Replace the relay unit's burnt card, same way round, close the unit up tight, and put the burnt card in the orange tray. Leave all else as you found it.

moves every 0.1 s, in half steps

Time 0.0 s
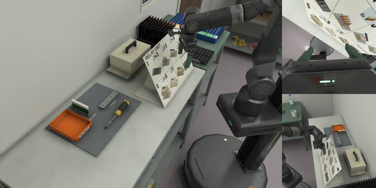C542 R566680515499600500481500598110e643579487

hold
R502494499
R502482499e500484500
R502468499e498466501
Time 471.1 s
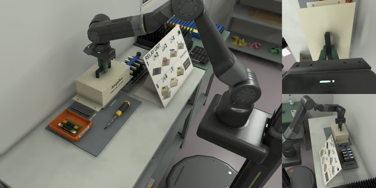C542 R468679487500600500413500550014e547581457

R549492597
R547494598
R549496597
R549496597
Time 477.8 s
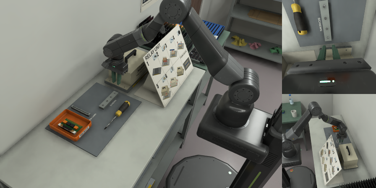C542 R480716504497600495414500551020e539592472

R485556461
R492536477
R500516489
hold
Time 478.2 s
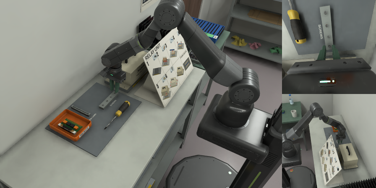C542 R478723499497600494414500551020e534597470

hold
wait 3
R501498502
hold
hold
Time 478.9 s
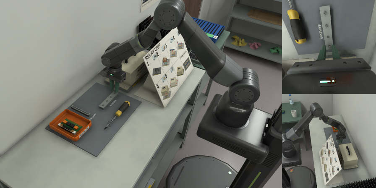C542 R478723500497600494414500551020e534597470

hold
R503498501
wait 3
R503510501
R503522503
R503524503
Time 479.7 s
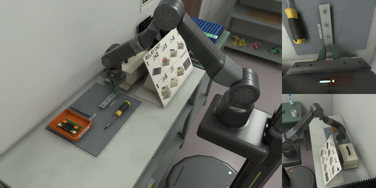C542 R478725500497600494414500551020e533599471

R503518501
R502508499501500502500
hold
hold
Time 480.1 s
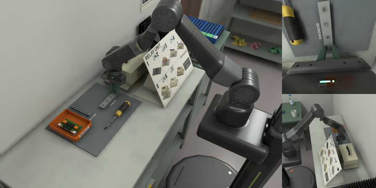C542 R478728500496600494414500551020e532600471

R502498499500500500480
hold
hold
hold
hold
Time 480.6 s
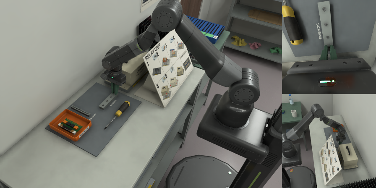C542 R478728500496600494414500551007e532600471

hold
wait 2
R503492501
R503484501
R502480499
